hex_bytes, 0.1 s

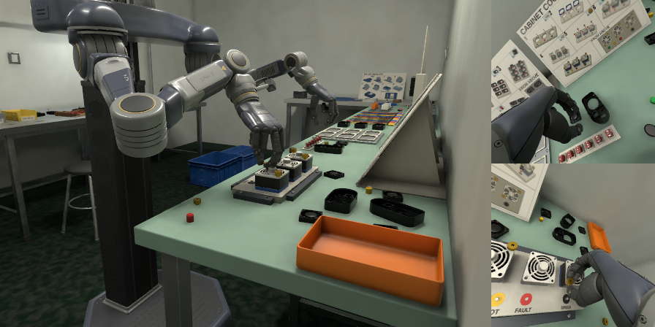R 49 199 765, -1 100 -1, 62 0 -78, 13, tips 10 33 123, 24 61 125, 6 62 125, -9 40 59, -22 40 54. L 272 169 1209, 0 100 0, -88 0 47, 22, tips 16 -28 125, 24 -65 125, 6 -65 125, -10 -40 66, -22 -40 59. Base. Camera 267, 0 26 97, 100 0 0

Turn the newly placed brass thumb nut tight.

7F27FF78D7FF80078EC6080E7F78058008008008008008007F4802812800800800800800800800800800C59800800800800800800800800800800800800800800800800800800
